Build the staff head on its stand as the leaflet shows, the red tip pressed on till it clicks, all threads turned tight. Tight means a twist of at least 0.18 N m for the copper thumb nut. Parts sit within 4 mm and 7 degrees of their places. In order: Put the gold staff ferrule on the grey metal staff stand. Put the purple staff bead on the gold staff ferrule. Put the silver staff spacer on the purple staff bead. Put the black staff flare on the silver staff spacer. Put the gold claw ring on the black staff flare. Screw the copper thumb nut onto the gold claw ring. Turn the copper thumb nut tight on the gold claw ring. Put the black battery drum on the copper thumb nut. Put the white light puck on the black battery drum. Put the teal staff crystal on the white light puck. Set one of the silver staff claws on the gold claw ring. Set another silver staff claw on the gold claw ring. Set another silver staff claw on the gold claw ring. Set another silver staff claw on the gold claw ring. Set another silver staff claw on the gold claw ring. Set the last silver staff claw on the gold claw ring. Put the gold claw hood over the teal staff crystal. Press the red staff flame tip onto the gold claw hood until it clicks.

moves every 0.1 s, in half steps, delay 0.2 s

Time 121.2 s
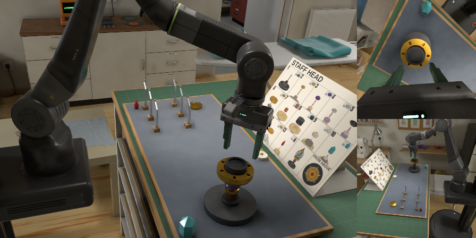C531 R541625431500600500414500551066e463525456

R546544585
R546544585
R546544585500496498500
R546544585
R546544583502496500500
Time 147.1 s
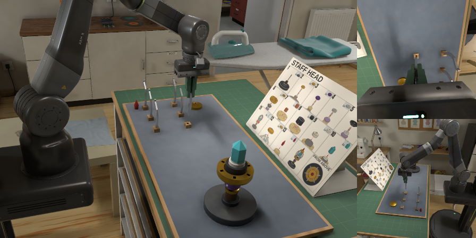C531 R511632521500600500404500471005e444520490

R519452403500512500500
R521456401500512500500
R519456399498512500500
R521454399498514500500
R519456401498514500500
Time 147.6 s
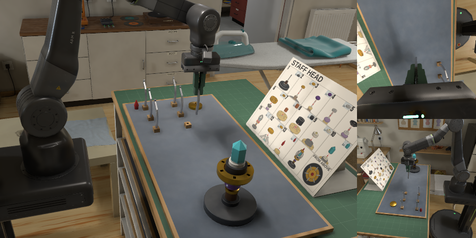C531 R517618495500600500402500482005e438515475

R519456401500512500500
R521456401500512500500
R521456401498514500500
R521456403498514500500
R519456403498512500500
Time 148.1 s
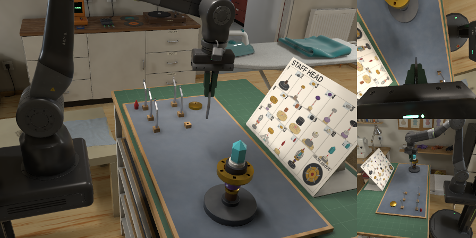C531 R522606468500600501400500494005e436513466

R519456401498512500500
R519456401500514500500
R519456401500514500500
R521456403498512500500
R521456403498512500500
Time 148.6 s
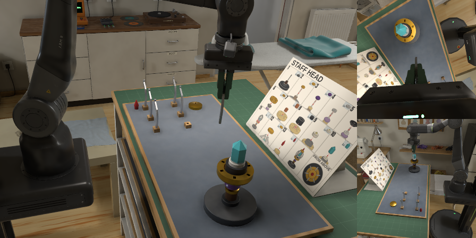C531 R528594442500600501400500507005e440514459

R519460405498512500500
R517480411500512500500
R514504423500510500500
R511540444498508500500
R506572468
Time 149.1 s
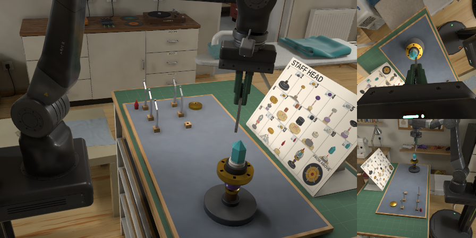C531 R533588417500600501402500517005e448518451

R501590486
R498590498
R498570502500502498500
R498548504
R496522502
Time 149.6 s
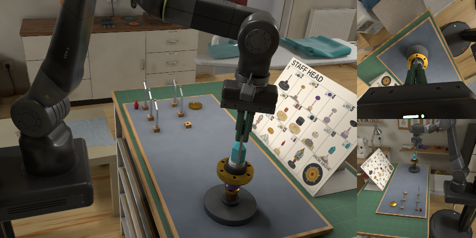C531 R534609412500600500402500519005e454521448

R496506502
hold
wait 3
R498498504
R498498506
hold
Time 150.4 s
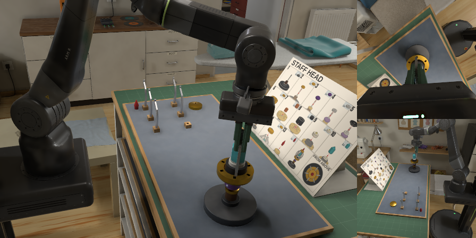C531 R534612413500600500402500520005e455521448

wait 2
R496500500
R494504500
R494506500
R494508500
R496508500
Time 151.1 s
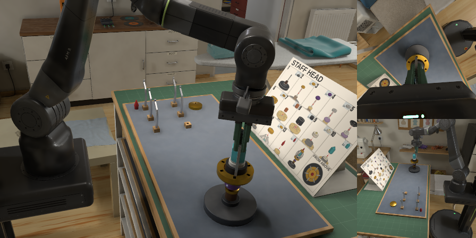C531 R534613413500600500402500520005e455521448

R498508502
R498510502
R498510502
R498508502
R496510500
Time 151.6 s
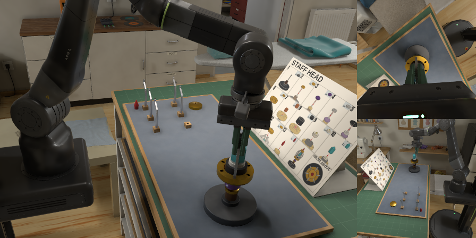C531 R534615413500600500402500520005e455522448

R496508500
hold
hold
R498502502500500500513
hold
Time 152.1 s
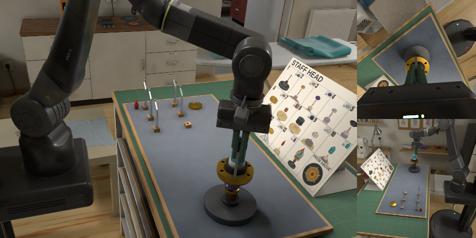C531 R534617413500600500402500520005e456522448

hold
hold
hold
hold
hold
hold
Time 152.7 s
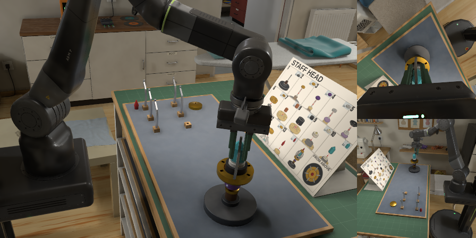C531 R534618413500600500402500520018e456522448

hold
R496478500
R496456502
R496430504
R493416510
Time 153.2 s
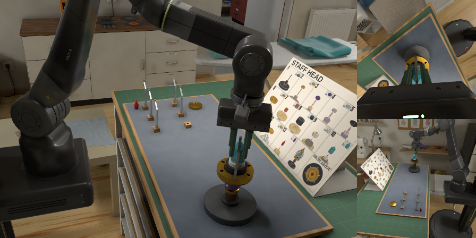C531 R534614413500600500402500520018e455521448

R485422523500496500500
R476442543500494502512
R467474562500490500500
R458502580500488500500
R453522588500488500500
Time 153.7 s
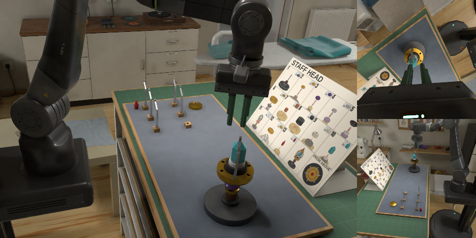C531 R530598419500600500401500517018e448518451

R451532590500488500500
R451536590500488500500
R451536590500488500500
R453536588500486500500
R453534588502486500500
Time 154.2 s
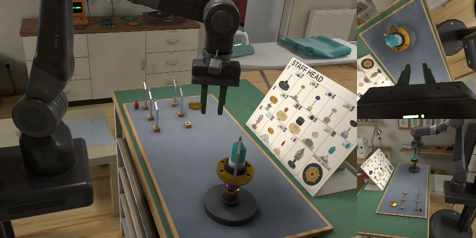C531 R519605442500600500400500505030e435513459

R453534590502488500500
R453536590502488500500
R453536590500488500500
R453536588500488500500
R453536588502488500500
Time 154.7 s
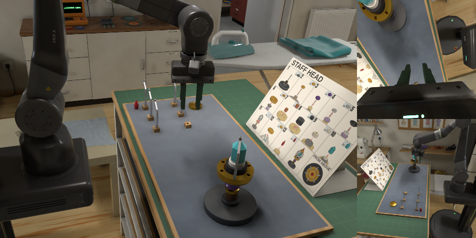C531 R505616469500600499400500492030e425511465

R453536588502486500500
R453536588502486500500
R453536588502488500500
R453536588502488502500
R453536588500488502500
